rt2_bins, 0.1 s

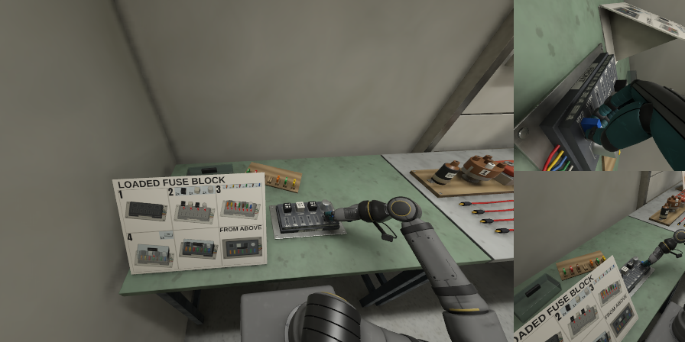R 362 -157 54, 55 1 -83, 5 100 4, 2, tips 11 31 104, 17 46 105, 4 47 104. Base. Camera 21 151 590, 75 -7 -65, -9 -100 0

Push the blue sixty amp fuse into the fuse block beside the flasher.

0 127 128 131 128 128 128 255 128 128 128 128 128 128 128 128 128 128 128 128
